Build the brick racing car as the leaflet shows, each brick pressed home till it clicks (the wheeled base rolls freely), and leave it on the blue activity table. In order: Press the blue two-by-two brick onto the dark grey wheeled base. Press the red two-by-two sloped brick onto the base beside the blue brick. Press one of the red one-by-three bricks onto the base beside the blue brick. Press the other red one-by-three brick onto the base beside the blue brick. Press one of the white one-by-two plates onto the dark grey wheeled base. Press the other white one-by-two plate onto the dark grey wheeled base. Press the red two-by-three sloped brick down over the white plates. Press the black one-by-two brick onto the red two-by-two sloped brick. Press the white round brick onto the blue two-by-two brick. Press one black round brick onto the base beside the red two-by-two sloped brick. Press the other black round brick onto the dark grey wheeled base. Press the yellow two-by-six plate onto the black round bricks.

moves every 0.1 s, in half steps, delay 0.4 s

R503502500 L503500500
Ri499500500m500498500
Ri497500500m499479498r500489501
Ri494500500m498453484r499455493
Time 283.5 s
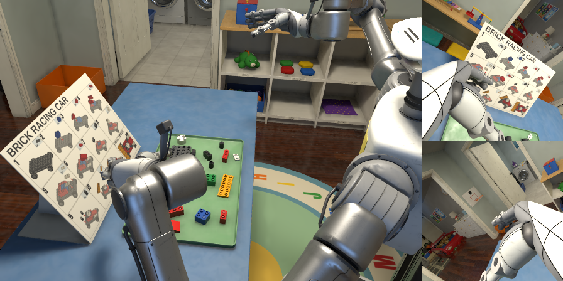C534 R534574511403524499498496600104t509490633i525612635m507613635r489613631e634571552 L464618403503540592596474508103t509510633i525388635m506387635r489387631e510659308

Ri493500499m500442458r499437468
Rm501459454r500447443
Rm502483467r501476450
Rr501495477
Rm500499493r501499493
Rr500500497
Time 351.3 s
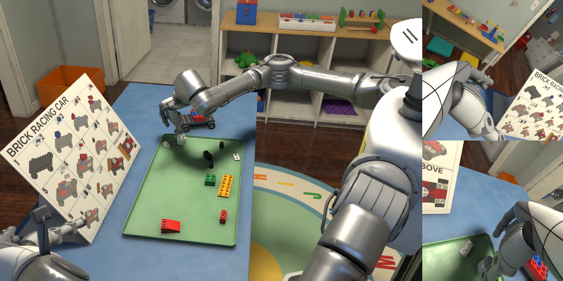C534 R470662500504600502444500583023t515523622i517577623m507547580r489543572e560619523 L432618352503540592596474508103t509510633i525388635m506387635r489387631e516654297

Rt500504500i500497500m500500499r500500499
Rt500502500i500501500m500501500r500500501
Rm500501500
R503504500m500500501r500500501
R502516499
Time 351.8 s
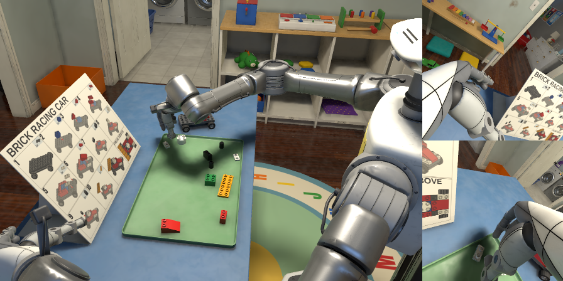C534 R467663497500600500455500589020t515524622i517575623m507547580r489543571e557620519 L432618352503540592596474508103t509510633i525388635m506387635r489387631e516654298

R500530497
R500538497501498502500
R502538499
R502532499e499508496
R503522500
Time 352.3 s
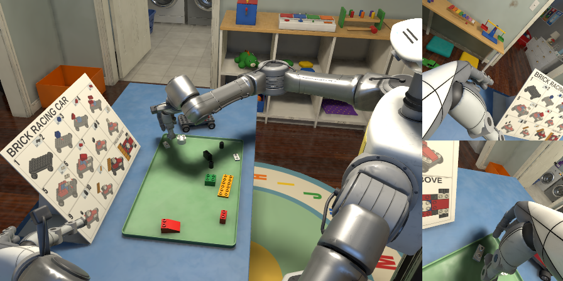C534 R467665497500600500455500589019t516526622i517576623m507547580r489543571e557622519 L433618352503540592596474508103t509510633i525388635m506387635r489387631e516654298

R503512500
hold
hold
Rt500501500i500499500
Rt501505500i501496500
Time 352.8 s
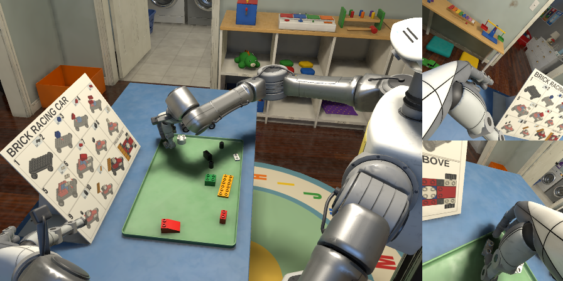C534 R467673497500600501454500589019t516526622i517576623m507547580r489543571e558625518 L433618352503540592596474508103t509510633i525388635m506387635r489387631e516654298

hold
Rt501505500i500496500
Rt501504500i500496500
Rt501504500i500496500
Rt501504500i501496500
Rt501504500i501496500
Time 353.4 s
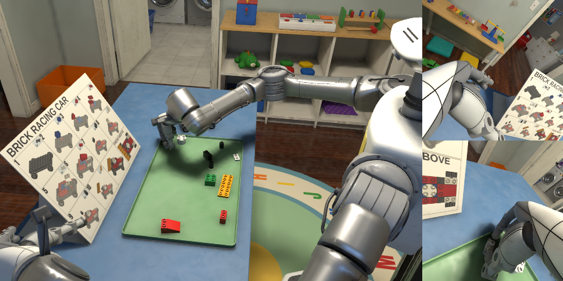C534 R467673497500600500454500589013t516531622i518572623m507547580r489543571e558625518 L433618352503540592596474508103t509510633i525388635m506387635r489387631e516654298

Rt500500501i499500500
Rt500503499i500497499m500500499r500500499
Rt500504498i500496498m500500496r500500497
hold
Rt501506498i501495498m500500497r500500497
Rt501507498i501494498m500500497r500500497
Rt501507498m500500497r500500497
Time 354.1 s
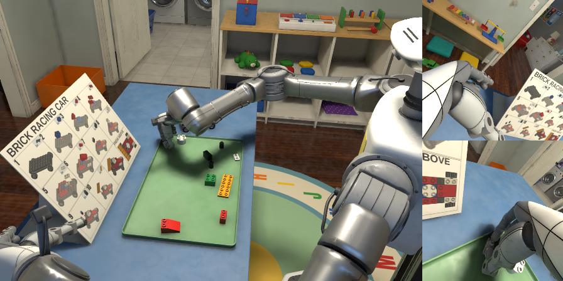C534 R467673497500600500454500589007t517534622i518568623m507547580r489543571e558625518 L433618352503540592596474508103t509510633i525388635m506387635r489387631e516654298

R504500499t501507498m500500497r500500497
R505490496t501507498m500500497r500501497
R504482492
R508482474t501505498i501495498m500500497r500501497
R513490453500500503500t500503499i500497499m500501498r500501498
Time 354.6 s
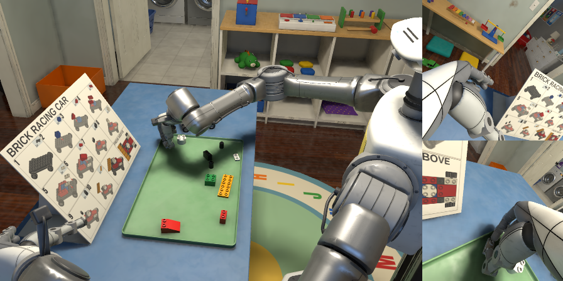C534 R467673497500600500454499589007t517534622i518568623m507547573r489543565e558625518 L433618352503540592596474508103t509510633i525388635m506387635r489387631e516654298

R515500447m500501500r500501500
R514510455m500500502r500500502
R509518471
R506520488i500498499
R503514498t500501500i500499500m500500499r500500499
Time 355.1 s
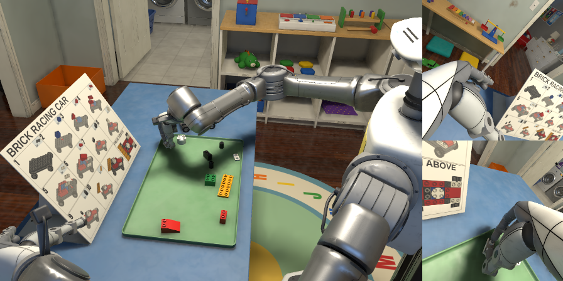C534 R469670490498600500454499589007t517535622i518569624m507548570r489545562e556625516 L433618352503540592596474508103t509510633i525388635m506387635r489387631e516654298

R503506500t500499500i500501500
hold
Rt500498500i500502500
hold
Rt499497500i499504500
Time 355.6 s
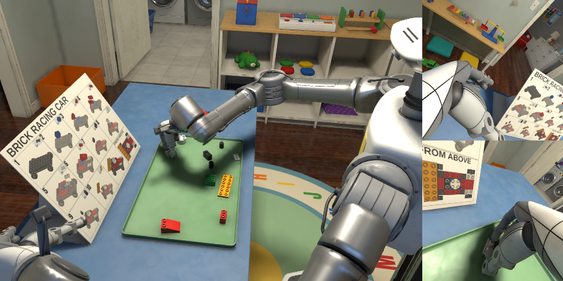C534 R470673485498600500454499589007t517534622i518569623m507548571r489545563e555628514 L433618352503540592596474508103t509510633i525388635m506387635r489387631e516654298

Rt499493500i499508500m500500503r500500502
Rt499493500i499508500m500500506r500499505
Ri499503500m500500506r500499506
Rm500500505r500499506
Rt500499500i500498500m500500504
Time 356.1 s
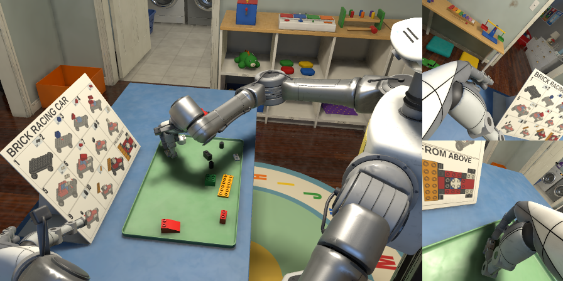C534 R470673485499600500454499589014t516530622i517574623m507548571r489545563e555628514 L433618352503540592596474508103t509510633i525388635m506387635r489387631e516654298

Ri500499500
Rr500500501
hold
R503496500
R503478500500496503500
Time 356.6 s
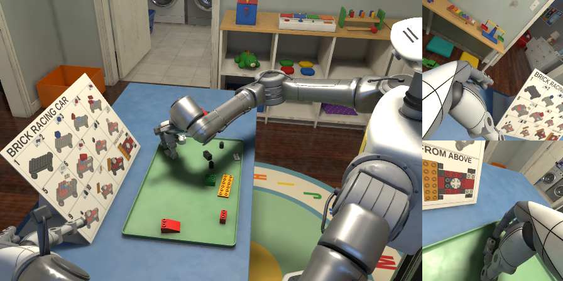C534 R470673485499600500454499589020t516525622i517576623m507547580r489543571e555628514 L433618352503540592596474508103t509510633i525388635m506387635r489387631e516654298

R501460502498490504500t500502500i500499500e502470513
R501462504496470505500t501505500i501495500
R499474506493450508500
R499488508490438510500t501504500i501495500
R496494508487434509500t500503499
R496498508487432509500t500501500i500499500e550504555
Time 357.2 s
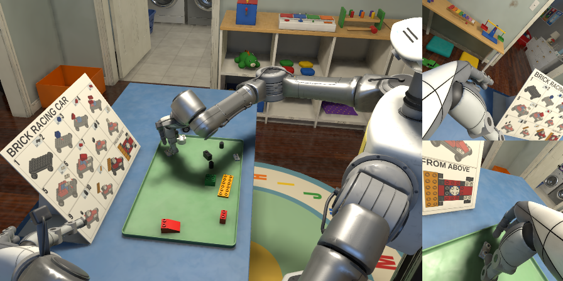C534 R469666485496600498441499581016t516528622i518574623m507547580r489543571e557624518 L433618352503540592596474508103t509510633i525388635m506387635r489387631e516654298

R494498509486430508500e544498547
R494500509485430506500e537496537
R494498509484430505500
R494498509484432502500
R492498509483432500500
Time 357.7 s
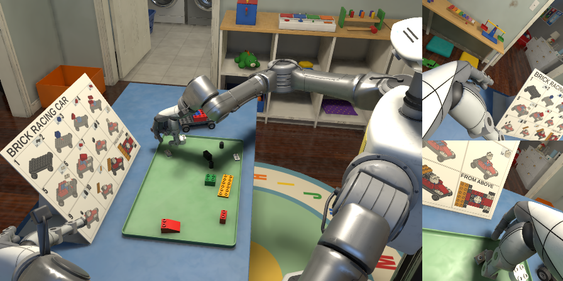C534 R468665486495599485406500533012t516531622i518571623m507547580r489543571e570624533 L433618352503540592596474508103t509510633i525388635m506387635r489387631e516654298

R490498510484436499500
R490496507484442499500
R495496504489454498500
R498498501492466499500
hold
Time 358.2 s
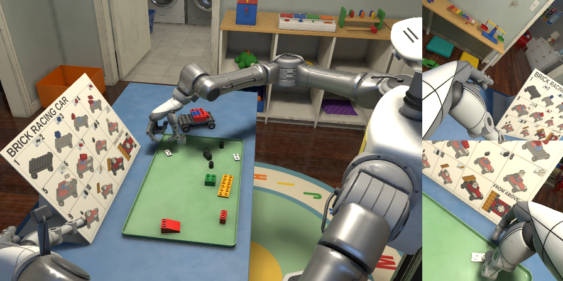C534 R466664488508596473404501473012t516531622i518571623m507547580r489543571e572621535 L432618352503540592596474508103t509510633i525388635m506387635r489387631e516654298

R501500502499494498500
hold
R503502500500500500500
R504504499
R512516493
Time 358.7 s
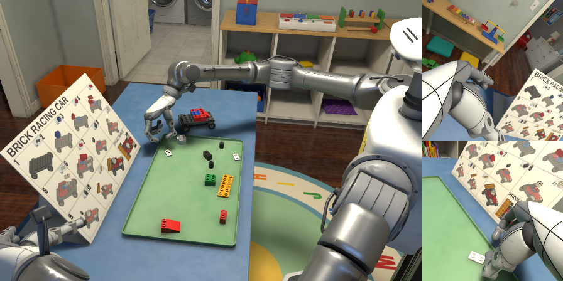C534 R465664488515594470411500454012t516531622i518571623m507547580r489543571e566621529 L433618352503540592596474508103t509510633i525388635m506387635r489387631e516654298

R521528487
R524536485
R522536486
R516534491
R508526497
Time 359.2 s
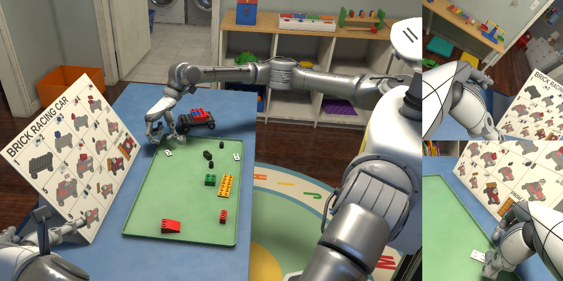C534 R467667487515594470411500454012t516531622i518571623m507547580r489543571e567624531 L433618352503540592596474508103t509510633i525388635m506387635r489387631e516654298

R504516499500502500500
R503506500
hold
Rt500502500i500499500
Rt501505500i500496500
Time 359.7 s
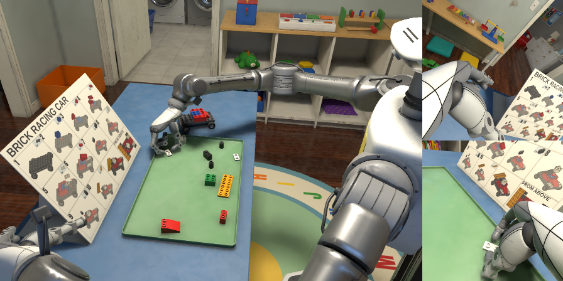C534 R470674484515594470411500454012t516531622i518571623m507547580r489543571e570628532 L432618352503540592596474508103t509510633i525388635m506387635r489387631e516654298

hold
Rt501505500i500495500
Rt501505500i501495500
Rt501505500i501495500
Rt501505500i501495500
Rt500501499i500499499
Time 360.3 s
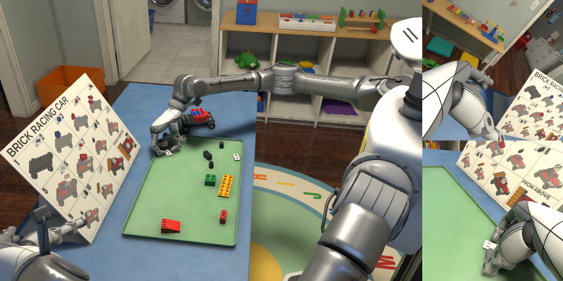C534 R470674485515594470411500455004t517537622i518566624m507547580r489543571e570628532 L433618352503540592596474508103t509510633i525388635m506387635r489387631e516654298

Rt500504498i500496498m500500498r500500499
Rt501507497i501494496m500500496r500500497
Rt501507498
Rt501507498m500500497r500500497
Rt501507498i501494498m500500497r500500497
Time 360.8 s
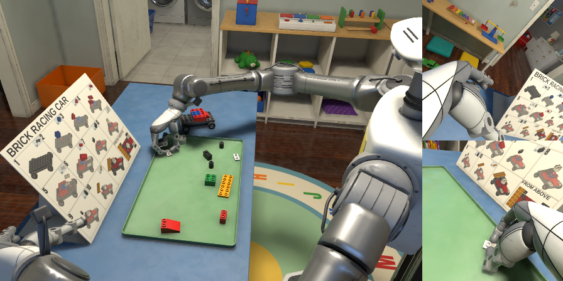C534 R470674485515594470411500455001t518538622i519564624m507547579r489543571e570628532 L433618352503540592596474508103t509510633i525388635m506387635r489387631e516654298

Rm500500497r500500497
hold
R503500500m500500497r500501497
R503490500
R503478500t501507497m500500497r500501497
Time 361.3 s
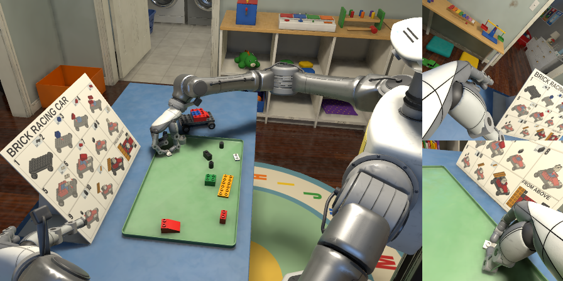C534 R470674485515594470411500455001t518539623i519564624m507547573r489543566e570628532 L433618352503540592596474508103t509510633i525388635m506387635r489387631e516654298

R504468505500506500500t501507497m500500497r500501497
R507464512500514500500
R510472517498522501500e523476525
R511484522498528501500t501506498m500501499r500502499
R513494528500534500500
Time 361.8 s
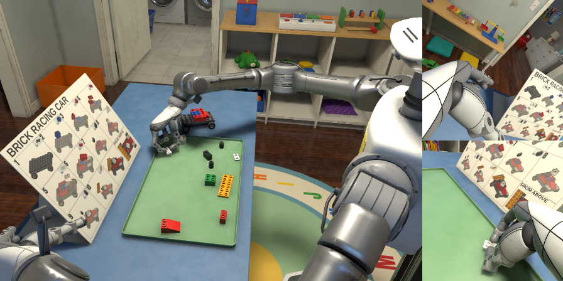C534 R470669485514594470409500458001t518539622i519564624m507548569r489545561e570626533 L432618352503540592596474508103t509510633i525388635m506387635r489387631e516654298

R514498529500536500500
R515498531500536500500
R515498531500538500500
R514498529500538500500
R513496528500538500500
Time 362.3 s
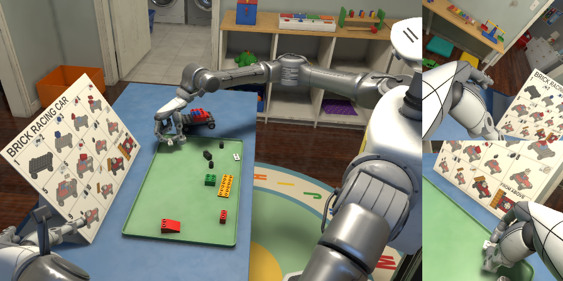C534 R472665492505594467401500485001t518539622i519564624m507548568r489547560e578622540 L433618352503540592596474508103t509510633i525388635m506387635r489387631e516654298

R513496528500538500500
R514498529500538500500
R514500529500536500500
R514498529500536500500
R513496528500538500500
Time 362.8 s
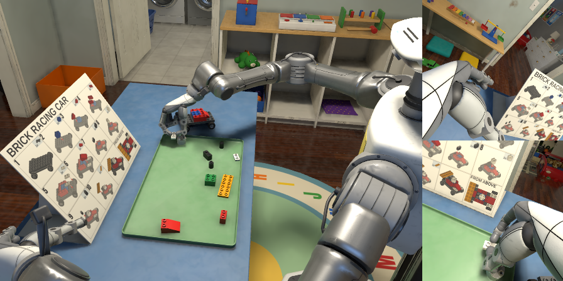C534 R475664499494594467402500520001t518539622i519564624m507548568r489547560e586623545 L433618352503540592596474508103t509510633i525388635m506387635r489387631e516654298

R515498527500538500500e504502502
R513498528500538500500e501496502
R513496528500538500500
R514496529500538500500
R514498529502536499500
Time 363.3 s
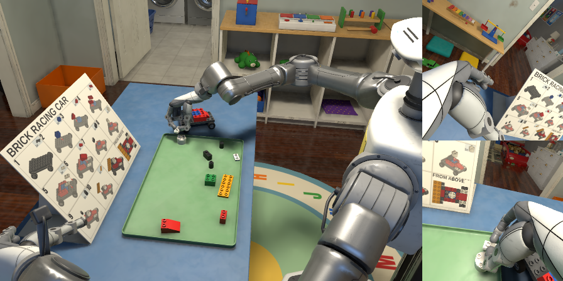C534 R477663506484594470413500549001t518539622i519564624m507548568r489547560e590626547 L433618352503540592596474508103t509510633i525388635m506387635r489387631e516654298

R513498528502536499500
R512498526500538500500
R513498528500538500500
R513498528500536497500
R512498526500536497500
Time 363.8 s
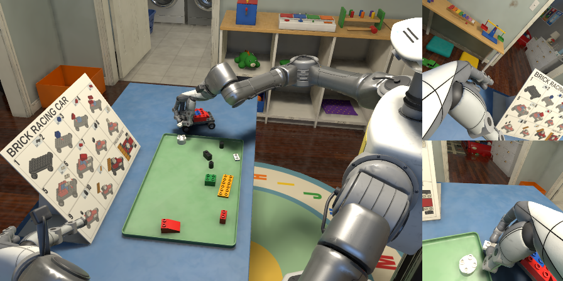C534 R480662514475594477434500575001t518539622i519564624m507548568r489547560e590627547 L433618352503540592596474508103t509510633i525388635m506387635r489387631e516654298

R512498523502534499500e483496490
R511500522502530499500e484492492
R509502518500526500500
R507506512500518500500
R506508508500512500500
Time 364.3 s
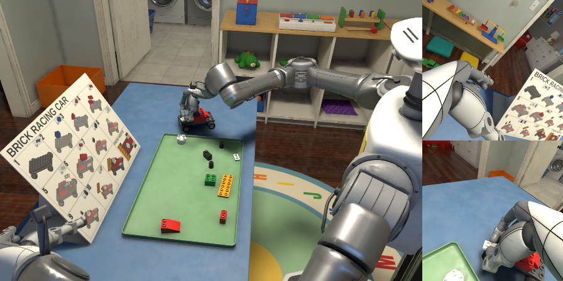C534 R483661522468594488465500594001t518539622i519564624m507548568r489547560e587628545 L432618352503540592596474508103t509510633i525388635m506387635r489387631e516654298

R504506505
hold
R503502500502500499500
hold
hold
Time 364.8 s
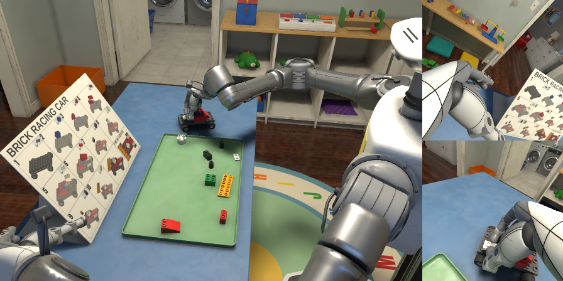C534 R483662525467594491477501597001t518539622i519564624m507548568r489547560e586628544 L433618352503540592596474508103t509510633i525388635m506387635r489387631e516654298

R494506499500502503500
R490512497499504506500
R493516498501504504500
R499516498
R500514500
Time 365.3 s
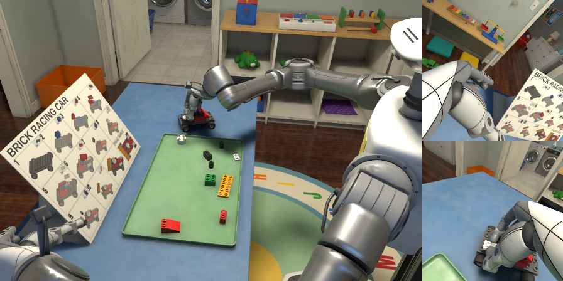C534 R483663525467594492477500597001t518539622i519564624m507548568r489547560e585628544 L433618352503540592596474508103t509510633i525388635m506387635r489387631e516654298

R503512500
R503508500
hold
hold
hold
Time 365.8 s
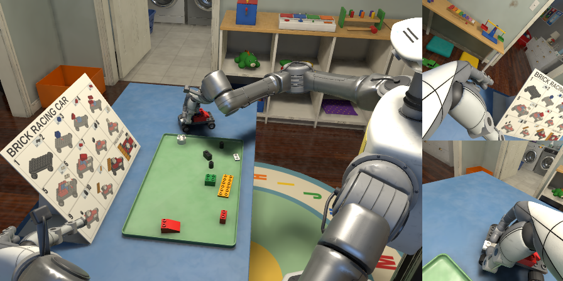C534 R481666525465593493479499598001t518539622i519564624m507548568r489547560e584631543 L433618352503540592596474508103t509510633i525388635m506387635r489387631e516654298

R503504500t501507498i501492496
R501506502
R503510500501500502500t501508497
R503512500501502502500
R504512499503502500500
R502516499504502502500
